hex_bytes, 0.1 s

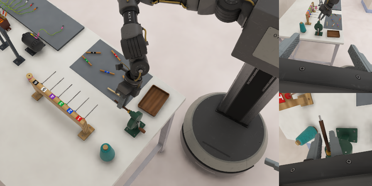R -56 1146 532, -33 86 -40, 54 52 66, 18. L 420 872 268, -77 37 53, 61 16 78, 110. Camera 1286, 1 89 45, 100 -1 0

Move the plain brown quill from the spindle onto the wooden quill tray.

800800800800800800FFF800800800800800800000
